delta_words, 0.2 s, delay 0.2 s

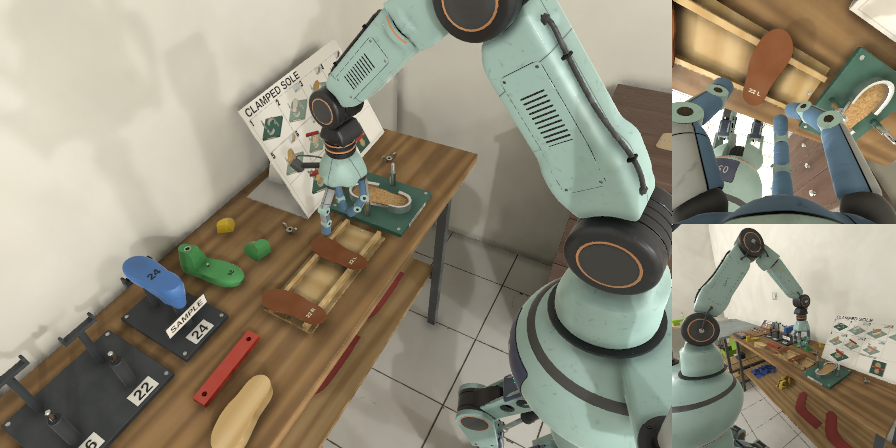R -27 679 770, 1 100 0, 59 -1 81, 43, tips 0 -69 147, 9 5 147, -10 1 146. Base. Camera 801, -5 68 73, 100 7 0

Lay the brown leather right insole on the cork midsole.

R left 62 down 5 near 102 tipaway 0t500500500i500500500m500500500
